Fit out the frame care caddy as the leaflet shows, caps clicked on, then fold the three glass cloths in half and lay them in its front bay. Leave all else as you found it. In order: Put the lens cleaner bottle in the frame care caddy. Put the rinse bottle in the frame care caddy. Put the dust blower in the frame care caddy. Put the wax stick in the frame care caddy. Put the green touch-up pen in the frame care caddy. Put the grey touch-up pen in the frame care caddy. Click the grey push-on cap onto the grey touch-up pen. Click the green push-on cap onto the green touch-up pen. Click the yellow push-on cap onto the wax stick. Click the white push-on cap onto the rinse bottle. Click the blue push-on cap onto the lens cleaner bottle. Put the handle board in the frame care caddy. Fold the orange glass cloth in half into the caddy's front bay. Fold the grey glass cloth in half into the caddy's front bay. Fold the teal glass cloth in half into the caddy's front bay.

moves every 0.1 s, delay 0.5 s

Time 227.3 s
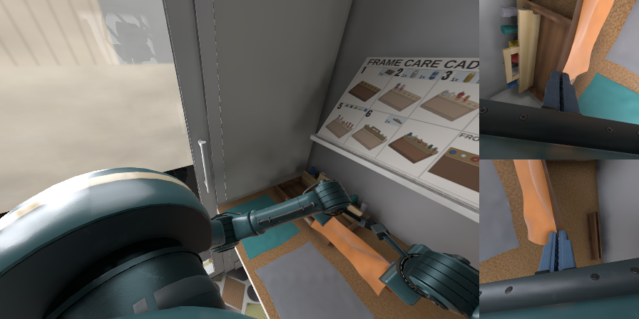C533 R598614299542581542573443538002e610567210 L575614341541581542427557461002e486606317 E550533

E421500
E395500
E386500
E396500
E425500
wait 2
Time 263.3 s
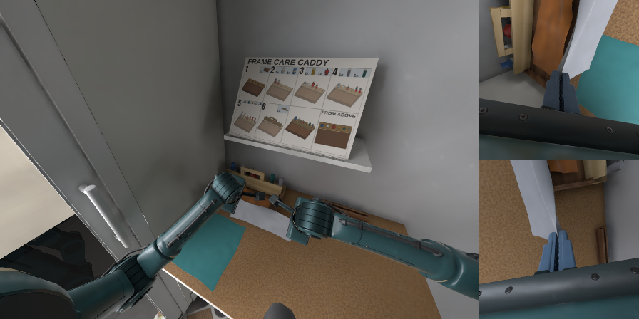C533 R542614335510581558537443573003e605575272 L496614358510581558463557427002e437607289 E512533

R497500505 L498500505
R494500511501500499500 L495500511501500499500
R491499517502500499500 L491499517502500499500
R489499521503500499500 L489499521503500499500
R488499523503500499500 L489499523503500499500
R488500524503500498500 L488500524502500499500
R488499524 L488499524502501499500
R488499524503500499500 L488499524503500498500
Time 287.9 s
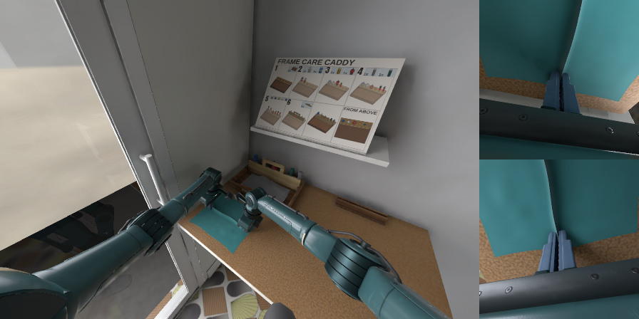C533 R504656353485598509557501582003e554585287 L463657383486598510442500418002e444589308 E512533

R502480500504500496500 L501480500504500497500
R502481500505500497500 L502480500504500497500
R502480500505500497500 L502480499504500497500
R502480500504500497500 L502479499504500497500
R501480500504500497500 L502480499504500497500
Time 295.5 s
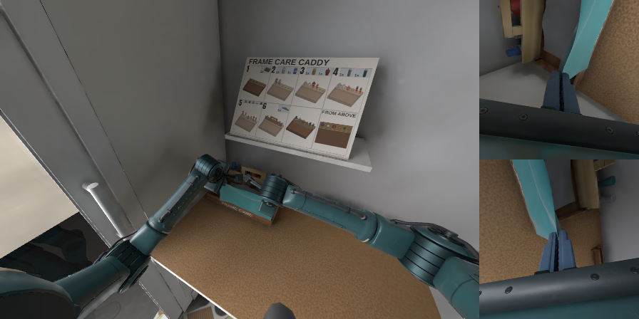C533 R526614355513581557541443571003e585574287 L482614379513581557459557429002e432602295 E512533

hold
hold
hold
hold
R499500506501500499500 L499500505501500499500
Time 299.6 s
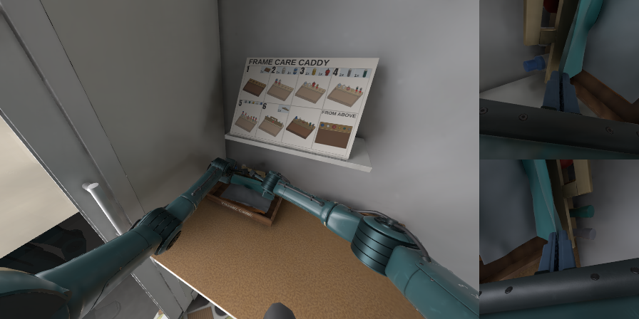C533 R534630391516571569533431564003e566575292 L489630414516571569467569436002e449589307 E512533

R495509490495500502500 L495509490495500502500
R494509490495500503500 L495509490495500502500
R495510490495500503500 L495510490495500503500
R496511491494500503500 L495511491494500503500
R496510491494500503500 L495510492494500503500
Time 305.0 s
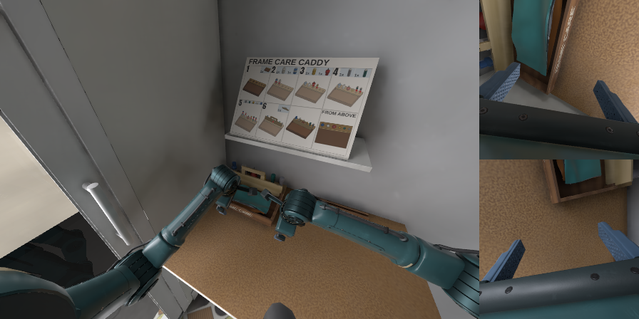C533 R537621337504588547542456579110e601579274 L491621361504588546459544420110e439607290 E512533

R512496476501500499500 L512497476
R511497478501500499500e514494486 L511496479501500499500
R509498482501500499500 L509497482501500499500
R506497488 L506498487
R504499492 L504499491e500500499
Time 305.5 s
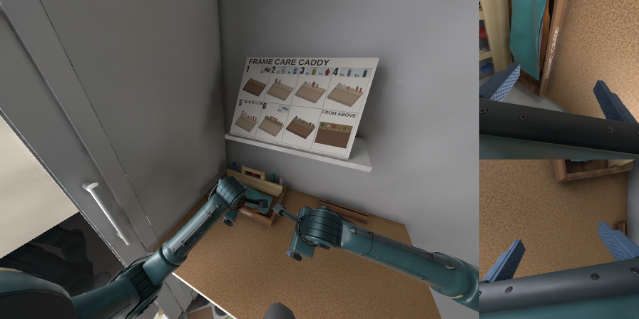C533 R544619324506586550540452578110e610578265 L498618348506587549460547422110e442610284 E512533

R502499496501500500500 Le499500501
L501500499
R500500500500500500500
hold
hold
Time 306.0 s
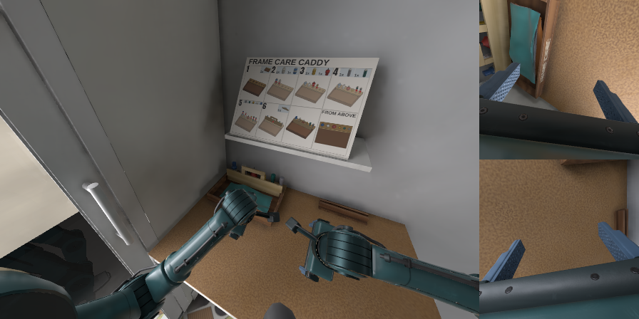C533 R548617314507585552540450577110e615576259 L503617338507586551460549423110e444612281 E512533

hold
hold
hold
hold
hold
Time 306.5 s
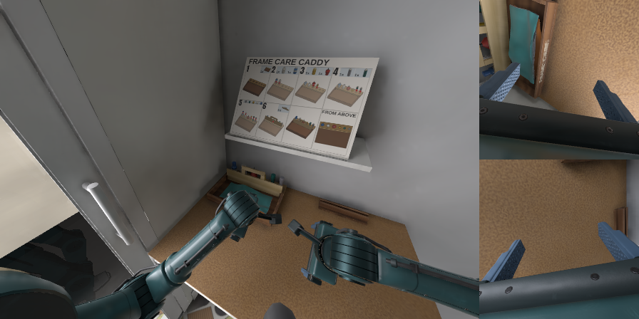C533 R549617314507585552540450577110e616576259 L503617337507586551460549423110e444612281 E512533

hold
hold
hold
hold
hold
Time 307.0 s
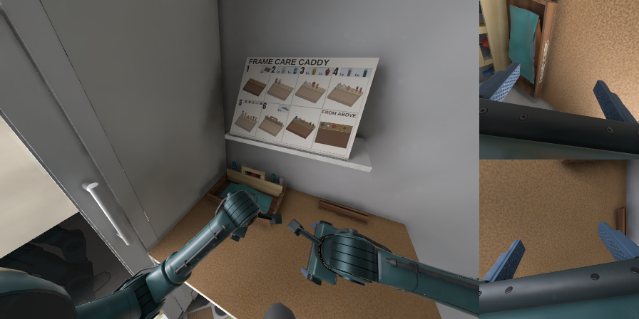C533 R549617314507585552540450577110e616576259 L503617337507586551460549423110e444612281 E512533

hold
hold
hold
hold
hold
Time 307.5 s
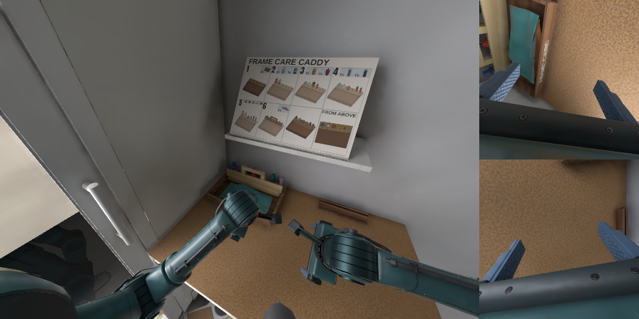C533 R549617314507585552540450577110e616576259 L503617337507586551460549423110e444612281 E512533

done
